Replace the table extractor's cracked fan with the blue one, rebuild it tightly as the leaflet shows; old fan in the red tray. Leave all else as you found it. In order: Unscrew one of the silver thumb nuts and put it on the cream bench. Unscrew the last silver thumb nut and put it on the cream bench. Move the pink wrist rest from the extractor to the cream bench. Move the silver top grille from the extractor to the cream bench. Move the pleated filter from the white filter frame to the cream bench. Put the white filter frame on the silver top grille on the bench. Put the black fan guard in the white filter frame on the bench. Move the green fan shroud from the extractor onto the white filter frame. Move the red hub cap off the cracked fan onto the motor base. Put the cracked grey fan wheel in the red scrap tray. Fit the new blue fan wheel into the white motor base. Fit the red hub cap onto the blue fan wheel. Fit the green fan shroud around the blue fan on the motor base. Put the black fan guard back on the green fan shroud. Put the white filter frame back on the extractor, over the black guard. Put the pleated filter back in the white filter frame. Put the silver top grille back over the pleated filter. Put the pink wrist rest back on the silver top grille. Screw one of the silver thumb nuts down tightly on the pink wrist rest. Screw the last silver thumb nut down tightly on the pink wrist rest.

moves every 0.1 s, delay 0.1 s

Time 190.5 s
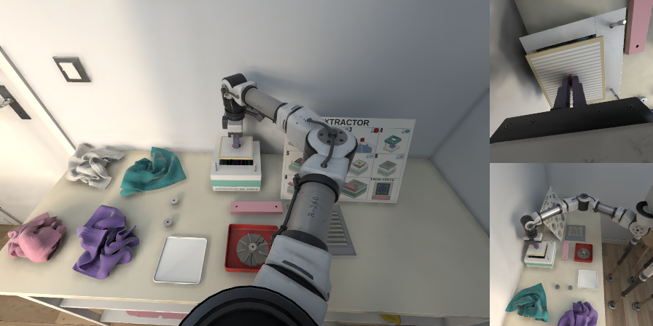C545 R494633408500600500498500400007e541571331 E502546

hold
hold
hold
R499505499
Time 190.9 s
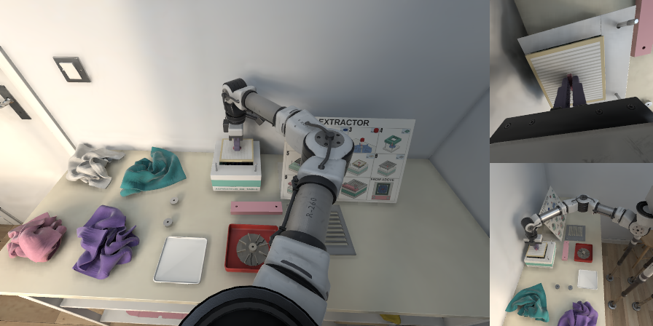C545 R494636409501600501498501400007e540573331 E502546

R499510499
R499513499
R499511500
R500507500
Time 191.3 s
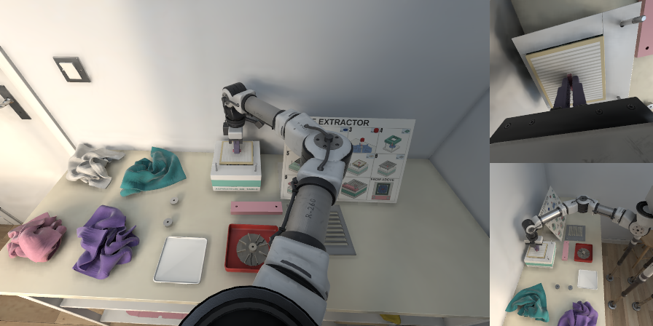C545 R494640409501600501498501400007e540574331 E502546

hold
R500500500
hold
R500501500
R500506500
R500510500500500500513
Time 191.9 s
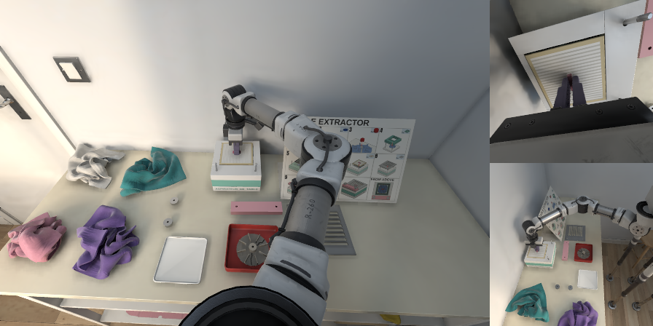C545 R494641409501600501498501400007e540575331 E502546

R500508500
hold
hold
hold
